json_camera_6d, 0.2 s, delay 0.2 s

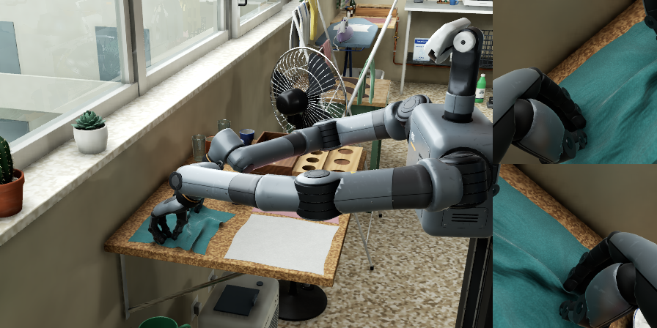R -157 125 1705, 0 93 36, -97 -8 21, 16, tips 17 32 124, 25 59 124, 6 70 124, -14 61 121. L -196 187 1564, 0 91 42, 95 14 -29, 5, tips 17 -40 121, 25 -58 123, 6 -64 123, -14 -60 121. Base. Camera 794, 0 -92 -39
{"right": {"position": [-0.157, 0.125, 1.705], "rotation": [-0.224, 0.349, -0.910, -0.975, -0.078, 0.210], "gripper": 0.016, "thumb": [0.017, 0.032, 0.124], "index": [0.025, 0.059, 0.124], "middle": [0.006, 0.070, 0.124], "ring": [-0.014, 0.061, 0.121]}, "left": {"position": [-0.196, 0.187, 1.564], "rotation": [0.322, -0.395, 0.860, 0.947, 0.138, -0.290], "gripper": 0.005, "thumb": [0.017, -0.040, 0.121], "index": [0.025, -0.058, 0.123], "middle": [0.006, -0.064, 0.123], "ring": [-0.014, -0.060, 0.121]}, "base": [0.000, 0.000, 0.000]}

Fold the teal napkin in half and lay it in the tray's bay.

{"right": {"position": [-0.157, 0.126, 1.706], "rotation": [-0.223, 0.348, -0.910, -0.975, -0.078, 0.209], "gripper": 0.015, "thumb": [0.017, 0.030, 0.123], "index": [0.023, 0.051, 0.125], "middle": [0.006, 0.071, 0.124], "ring": [-0.014, 0.052, 0.121]}, "left": {"position": [-0.197, 0.188, 1.564], "rotation": [0.320, -0.396, 0.860, 0.947, 0.136, -0.290], "gripper": 0.006, "thumb": [0.017, -0.041, 0.124], "index": [0.025, -0.056, 0.125], "middle": [0.006, -0.070, 0.124], "ring": [-0.013, -0.052, 0.121]}, "base": [0.000, 0.000, 0.000]}
